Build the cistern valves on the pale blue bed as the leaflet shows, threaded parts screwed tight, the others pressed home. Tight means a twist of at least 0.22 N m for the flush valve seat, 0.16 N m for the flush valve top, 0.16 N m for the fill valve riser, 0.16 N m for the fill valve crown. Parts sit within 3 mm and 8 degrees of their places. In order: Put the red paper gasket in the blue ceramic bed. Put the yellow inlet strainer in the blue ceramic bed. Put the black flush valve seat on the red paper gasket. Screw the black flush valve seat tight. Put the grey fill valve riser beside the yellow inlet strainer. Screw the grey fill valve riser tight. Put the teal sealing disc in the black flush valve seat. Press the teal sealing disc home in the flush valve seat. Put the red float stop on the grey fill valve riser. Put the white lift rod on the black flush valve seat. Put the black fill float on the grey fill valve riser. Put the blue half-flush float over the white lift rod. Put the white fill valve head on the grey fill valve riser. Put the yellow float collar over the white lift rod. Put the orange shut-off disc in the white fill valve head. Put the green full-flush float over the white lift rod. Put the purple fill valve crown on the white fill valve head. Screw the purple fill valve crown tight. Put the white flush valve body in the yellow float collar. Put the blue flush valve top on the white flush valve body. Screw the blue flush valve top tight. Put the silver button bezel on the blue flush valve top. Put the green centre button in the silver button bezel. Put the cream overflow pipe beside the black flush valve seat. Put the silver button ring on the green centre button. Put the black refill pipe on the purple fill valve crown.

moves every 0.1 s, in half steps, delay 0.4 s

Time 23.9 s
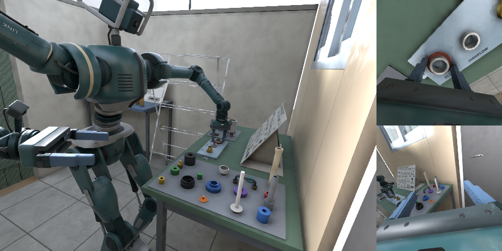C518 R457551349598503518518500402110e382477345 L551615520498600503401498485055e509520565

hold
hold
hold
hold
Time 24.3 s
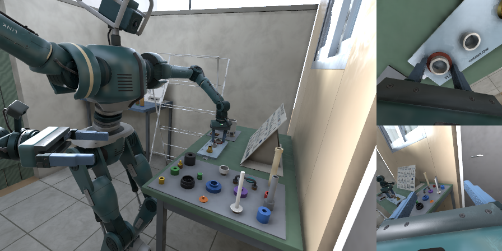C518 R457551349598503518518500402110e382477345 L551615520498600503401498484060e509520565

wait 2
L498472498
L492446490500502500460
L473444462498510498500
L451460430498520500500
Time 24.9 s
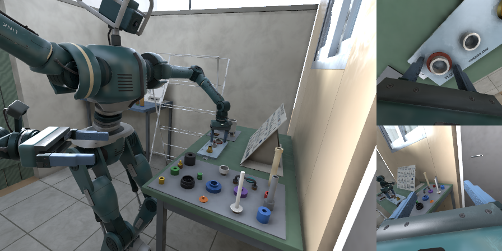C518 R457551349598503518518500402110e382477345 L551615520497600503401498484070e509520565

L439474412500524500500
L438482405500524500500
Re500500502 L434490404498524502500e542492456
L434492404498526502500
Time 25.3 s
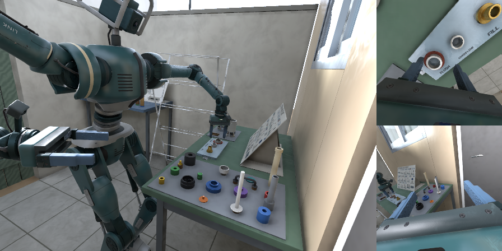C518 R457551349598503518518500402110e382477345 L547606515498600502401499489070e507518567

L434492404498526500500
L434494406498526500500
L434496406498526502500
L436496405498524502500e546496408
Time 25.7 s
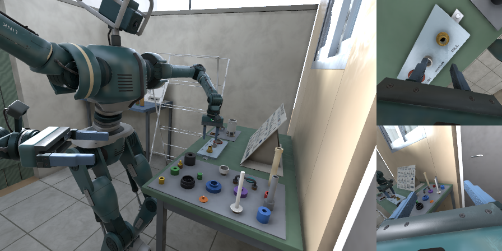C518 R457551349598503518518500402110e382477345 L534602495499600502400499507049e513517561

L436496405498524500500
L436496405498526500500
L434500406500526500500
L438502407498524500500
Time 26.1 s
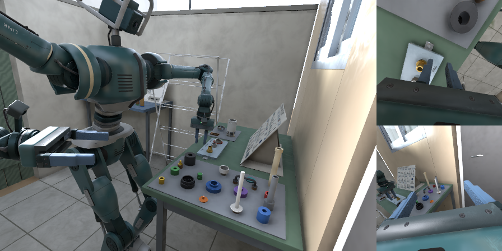C518 R457551349598503518518500402110e382477345 L521601475499600501403499526030e523517546

L446504419498520500500
L458506438498516500500e502504421
L476504466500510502500e499500455
L492502488e499502485
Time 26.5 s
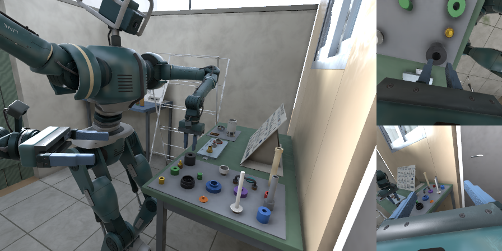C518 R457551349598503518518500402110e382477345 L507600455500600501410500543030e530518523

hold
L500500500498500500500
hold
hold
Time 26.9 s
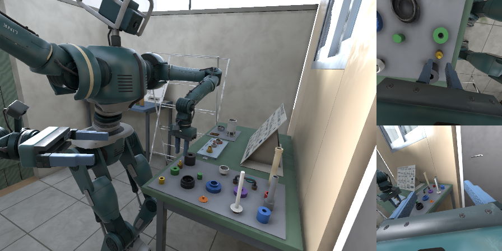C518 R457551349598503518518500402110e382477345 L500601444500600501414500551030e531519507

L500512498
L499524496
L499534496
L498536498
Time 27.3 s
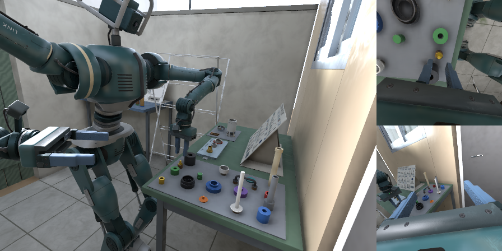C518 R457551349598503518518500402110e382477345 L500601444500600500414500551030e531520507

L500532500
L500522500500500500470
L500512500
L500506500
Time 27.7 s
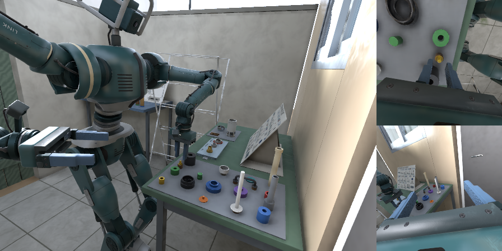C518 R457551349598503518518500402110e382477345 L500607443500600500414500551030e531522505

hold
hold
hold
hold
